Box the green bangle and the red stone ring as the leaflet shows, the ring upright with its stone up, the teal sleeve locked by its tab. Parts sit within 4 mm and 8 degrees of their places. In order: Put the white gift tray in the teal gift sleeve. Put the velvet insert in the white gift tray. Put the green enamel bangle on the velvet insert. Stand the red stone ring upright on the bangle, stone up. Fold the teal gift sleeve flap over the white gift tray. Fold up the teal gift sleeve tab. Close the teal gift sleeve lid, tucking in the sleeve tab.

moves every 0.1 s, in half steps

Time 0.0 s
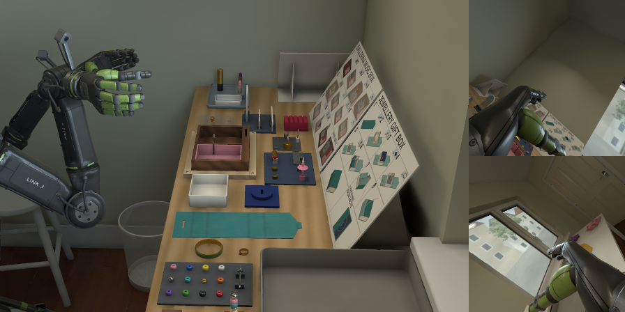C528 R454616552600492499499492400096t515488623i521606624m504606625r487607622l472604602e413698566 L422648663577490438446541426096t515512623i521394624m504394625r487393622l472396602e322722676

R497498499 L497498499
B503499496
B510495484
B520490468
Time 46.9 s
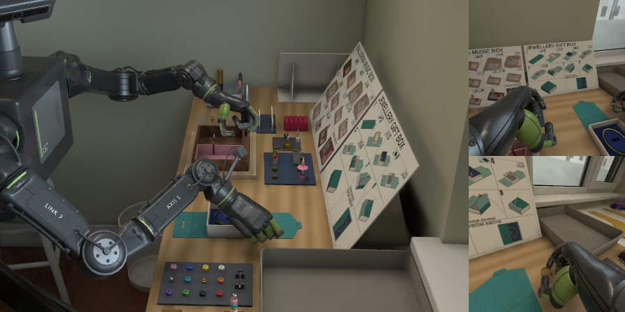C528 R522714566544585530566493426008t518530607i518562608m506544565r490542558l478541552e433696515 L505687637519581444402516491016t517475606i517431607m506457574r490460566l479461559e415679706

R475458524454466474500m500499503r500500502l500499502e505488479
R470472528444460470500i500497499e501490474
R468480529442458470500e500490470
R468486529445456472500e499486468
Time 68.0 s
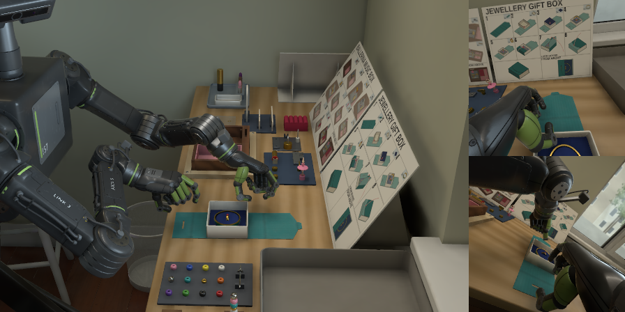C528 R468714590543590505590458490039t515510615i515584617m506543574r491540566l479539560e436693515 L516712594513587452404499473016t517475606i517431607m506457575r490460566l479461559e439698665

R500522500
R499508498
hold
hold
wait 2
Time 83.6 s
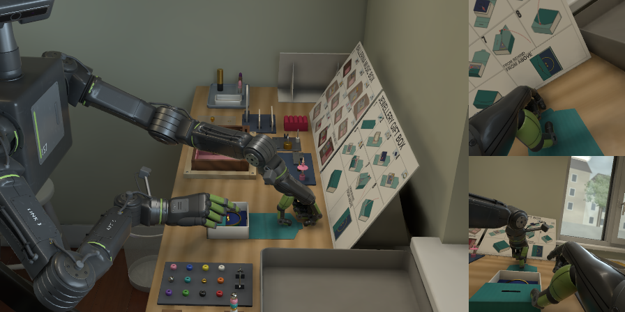C528 R493707571568562539573439468047t522506622i515592626m506543574r491540566l479539560e423689486 L541726588496599488400496498015t517474606i517432607m506457575r490460566l479461559e456681639

Rt494486498 Li500500501
Rt495485498
Lt500501501
R498516505t495485499 L494502500499500503500t499501501
R496518506 L490502502500498504500
Rt494486499 L488502502
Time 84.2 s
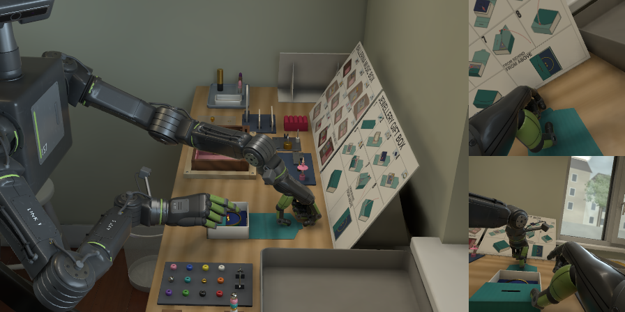C528 R493708571568562539573440468046t522506622i515592626m506543574r491540566l479539560e423689486 L540726588495599488400495498016t517475606i517432607m506457575r490460566l479461559e456681639

L488502502
L491502504499500498500
L493500503500500496500
L494498502501500491500i500503500
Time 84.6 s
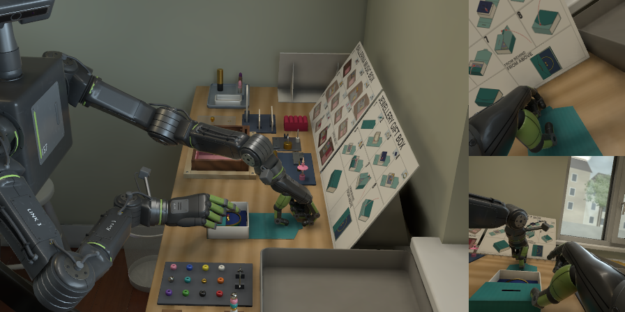C528 R493708571568562539573440468046t522507622i515592626m506543574r491540566l479539560e423689486 L539726588497599488400497497017t517475607i517429609m506457575r490460566l479461559e455682641

L494498502500500489500e494508519
L493496503500500487500i500504499
L493494503499500485500
Rt494485498 L494496500500500487500t501498499i501505497m500500499
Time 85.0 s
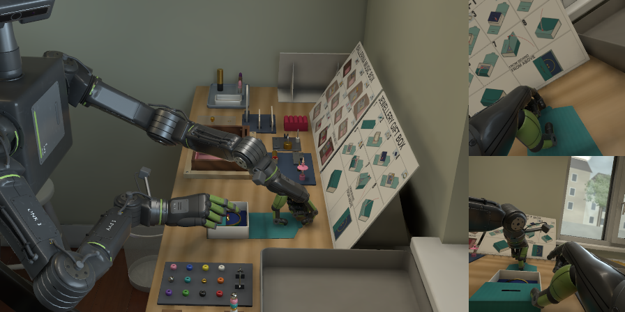C528 R493708571568562539573440468046t522507622i515592626m506543574r491540566l479539560e423689486 L539725588507599488400507497018t517475607i516428609m506457575r490460566l479461559e454685645

R498518505 L497496499501500491500t501495498i502507496m500500497r500500498l500500498
L502496499t501494498i502509496r500500497
Rt495485499 L506498500t500494498i501509496m500500497l500500497
L508500499499500509500t500496499i501508497m500500497r500500497
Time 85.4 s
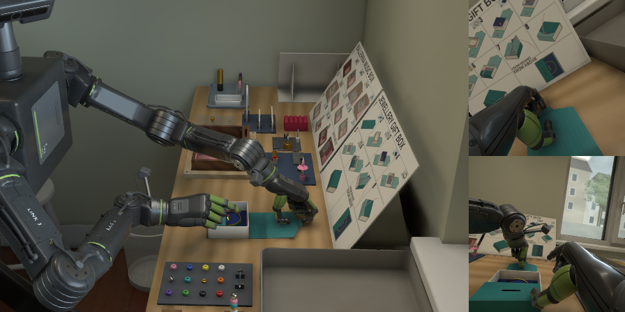C528 R493708571568562539573440468046t523507622i515592626m506543574r491540566l479539560e423689486 L540725589511599489401510497010t517470605i517432607m506457572r491460563l479461557e453685645

L508504499498500518500t500499500m500500497r500500497l501499498
L506506500500500522500i500504500m500500497l501499498
L500506500500502522500t500501501i500502500m500500497r499500497l500499498
L491502499t500501501i500501501m500500497l500500498
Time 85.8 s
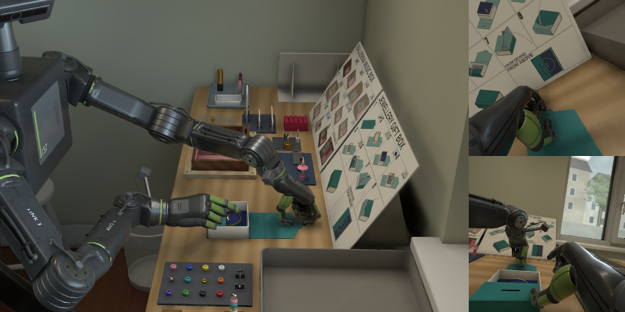C528 R493708571568562539573440468046t523507622i515592626m506543574r491540566l479539560e423689486 L541726588496599488400496498007t517468605i518435607m506456568r491460560l479460554e456680639

L487500500t499506502i499496501m500500506r500500503l499501502
Rt495485499 L488498502500498496500i500496501m500500506r500500504l500501503
Rt496484499 L490498502500498489500t500505501i500498500m500500506
Rt494484498 L493496503501500485500m500500503r500500502l500500502
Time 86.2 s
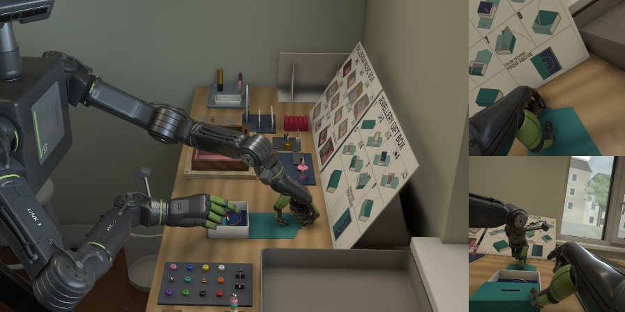C528 R493708571568562539573440468046t524507622i515592626m506543574r491540566l479539560e422689486 L539726588499599488400498497016t517474607i517429608m506457573r490460563l478460556e455682642

L494494502501500485500r500500502l500500502
Rt495485498 L494494502499500485500i500502499r500500502
L492496501500500487500i500503499r500500502l501500502
Rt494484499 L490498502i500504499
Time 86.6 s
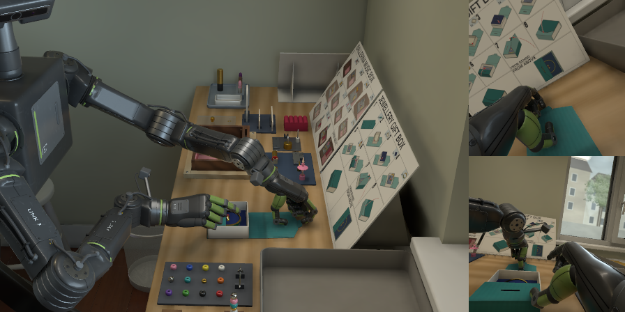C528 R493708571568562539573440468046t524507621i515592626m506543574r491540566l479539560e422689486 L539725588509599488400509497017t517474606i517428609m506457575r490460565l478461558e453686646

Rt495485499 L489498500
L487500500i501507498
L490498502499500503500i501503499
R496516508 L493498503498500507500i500499500
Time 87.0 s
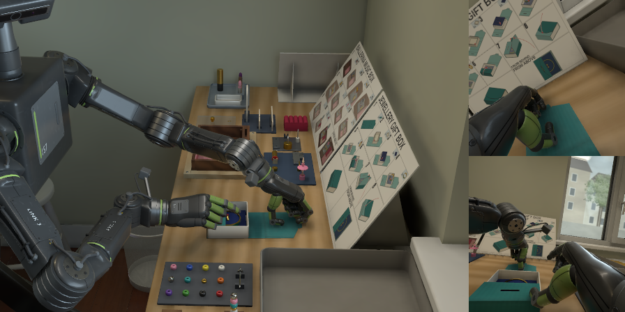C528 R493708571568562539573440468046t524507622i515592626m506543574r491540566l479539560e423689486 L536725588509599488400509497015t517475607i517433607m506457575r490460566l479461559e452687647

Rt495484499 L494498502500500511500
Rt493484499 L494500502500500513500
Rt494484499 L494502502499500515500
Rt494485498 L496500501499500513500
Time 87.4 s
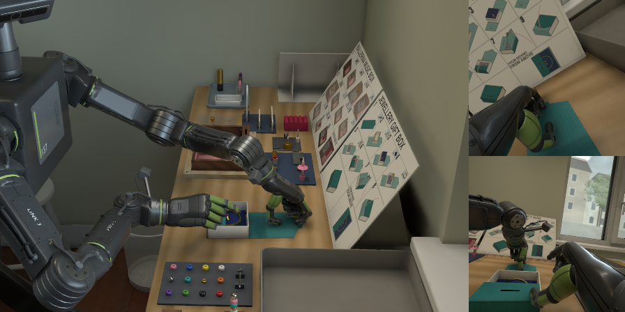C528 R493708571568562539573440468046t524507622i515592626m506543574r491540566l479539560e423689486 L535726588500599488400500497016t517475607i517431608m506457575r490460566l479461559e453685645

Rt495484498 L498498501499500509500
Rt494485498
hold
Rt494484499 L505498502500500496500
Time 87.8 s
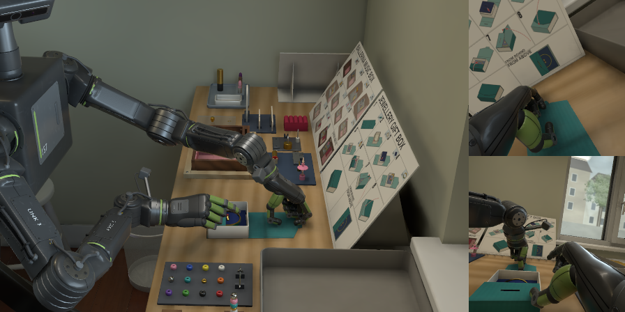C528 R493708571568562539573440468046t524507622i515592626m506543574r491540566l479539560e423689486 L534726588496599488400496497016t517475607i517431608m506457575r490460566l479461559e454684644

Rt495485499 L510498503502500493500
L516500503
L520500501
L522500502
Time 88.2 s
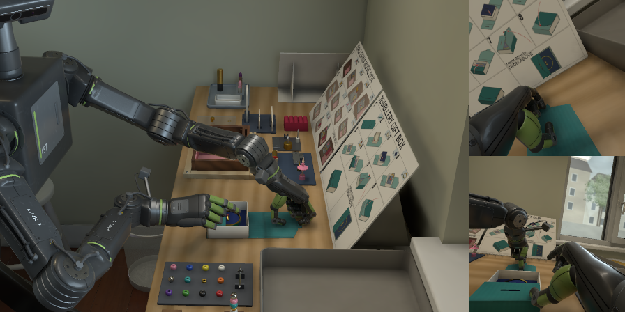C528 R493708571568562539573440468045t524507622i515592626m506543574r491540566l479539560e423689486 L538726588499599489400498497016t517475607i517431608m506457575r490460566l479461559e455683642

Rt493484498 L520500501
L511500502
hold
hold
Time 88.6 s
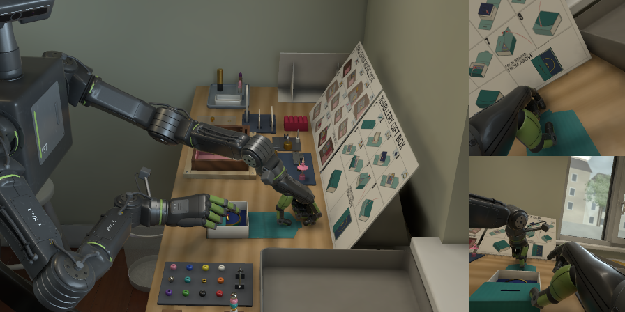C528 R493708571568562539573440468046t524507622i515592626m506543574r491540566l479539560e423689486 L541726588499599489400499497016t517475607i517431608m506457575r490460566l479461559e456682640

R496518506t494484499 L498500505500500504500
Rt495485499 L495504510499498509500
R496520506 L492504507498498507500
L491502504
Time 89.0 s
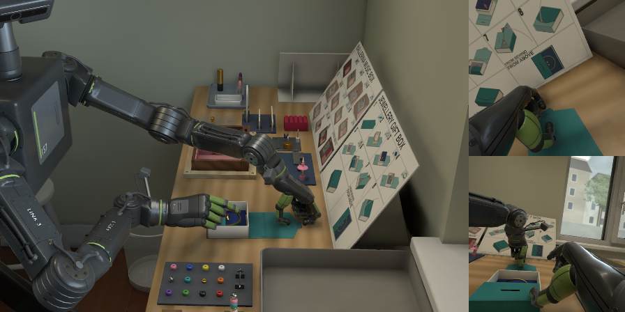C528 R493708571568562539573440468045t524507622i515592626m506543574r491540566l479539560e422689486 L540726589495599488400495496016t517475606i517431607m506457575r490460566l479461559e456681640

L491502504i500501500
Rt495483499 L493502503i500501501
Rt493483498 L493502503499500498500
Rt493484498 L493500503500500496500
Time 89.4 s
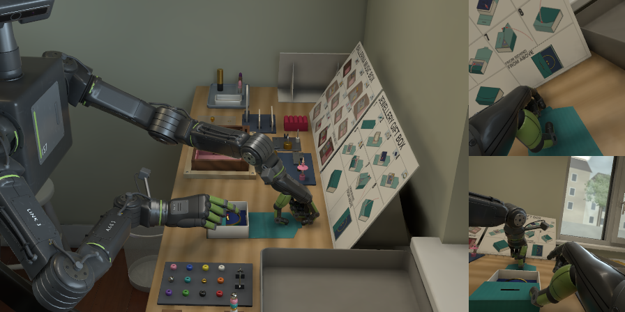C528 R493708571568562539573440468045t525508622i515592626m506543574r491540566l479539560e422689486 L539726589496599488400495497017t517475607i517429608m506457575r490460566l479461559e455682641

L493500503501500491500i500503500e497508516
L494498502500500489500i500504499
Rt494484499 L494496502500500487500i500505498
Rt493483499 L494496502501500485500i501506498
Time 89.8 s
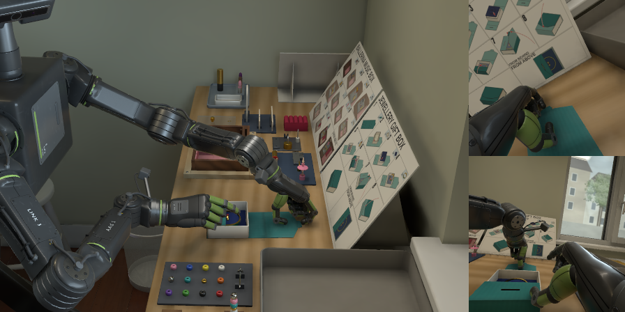C528 R493708571568562539573440468045t524508621i515592626m506543574r491540566l479539560e422689486 L539726589503599488400503496017t517475607i516429609m506457575r490460566l479461559e454684645

Rt494484499 L494496500500500487500
L494498500499500492500i501506498
Rt493483499 Li501507497
Rt494484499 L496498500
